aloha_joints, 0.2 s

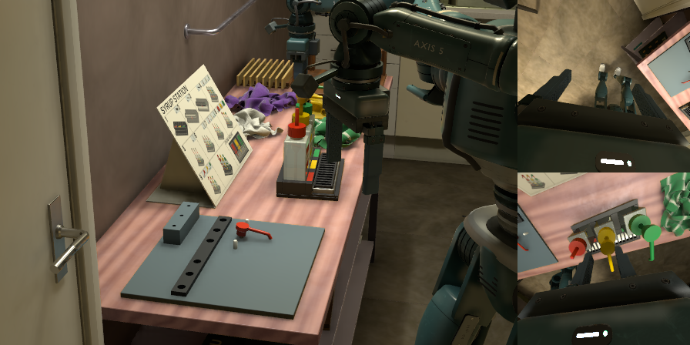R joints 73 117 -82 74 -81 86 -8, 137 -731 268, -1 1 -100, -58 -82 0, 40. L joints 126 43 -104 98 117 -98 53, 436 202 438, 0 0 -100, 0 -100 0, 110. Torso joints 462. Base. Camera 909 1178 884, -30 -87 -39, -95 33 0
[2.203, 0.758, -1.811, 1.708, 2.046, -1.713, 0.929, 1.00, 1.278, 2.039, -1.426, 1.288, -1.413, 1.509, -0.133, 0.36, 0.462, 0.000, 0.000, 0.000]

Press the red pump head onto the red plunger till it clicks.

[2.204, 0.758, -1.811, 1.707, 2.047, -1.714, 0.928, 1.00, 1.295, 2.056, -1.386, 1.416, -1.434, 1.530, -0.021, 0.36, 0.462, 0.000, 0.000, 0.000]
